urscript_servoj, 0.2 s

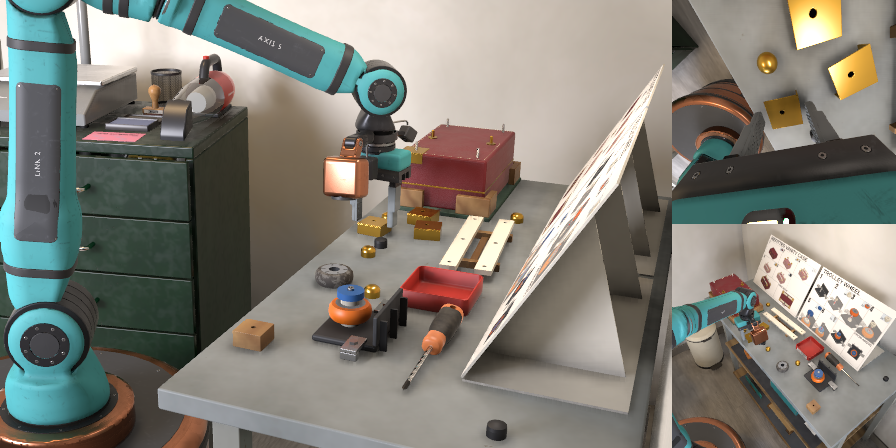R joints -52 -1 115 0 66 126, 408 438 829, 0 0 -100, 96 27 0, 57. Camera 1404 -650 1329, -67 67 -33, 70 71 1
servoj([-0.9021, -0.0137, 2.0018, -0.0040, 1.1504, 2.1960])
rq_move(122)

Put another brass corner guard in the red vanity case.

servoj([-0.9010, -0.0132, 2.0000, -0.0039, 1.1530, 2.1949])
rq_move(234)
